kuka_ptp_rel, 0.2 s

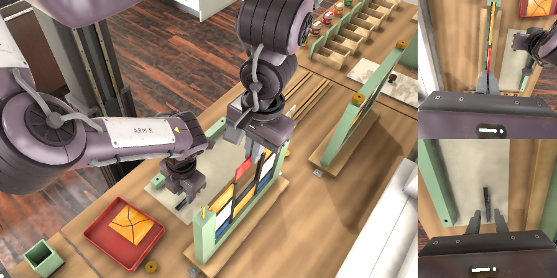R joints 62 16 -123 88 -48 -26 70, 307 -58 40, 0 0 -100, 100 0 0, 28. L joints 95 11 -113 92 -68 3 81, 446 8 272, 0 0 -100, -100 0 0, 3. Torso joints 947. Base. Camera 615 -325 766, -41 48 -77, 76 65 0

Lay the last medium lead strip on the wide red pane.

R: PTP_REL {A1 -1.36, A2 -0.87, A3 -0.38, A4 -2.59, A5 1.36, A6 0.36, A7 -1.36}
L: PTP_REL {A1 -0.53, A2 -0.11, A3 -0.34, A4 -0.51, A5 0.40, A6 -0.33, A7 -0.36}
L: GRIP(0.0)
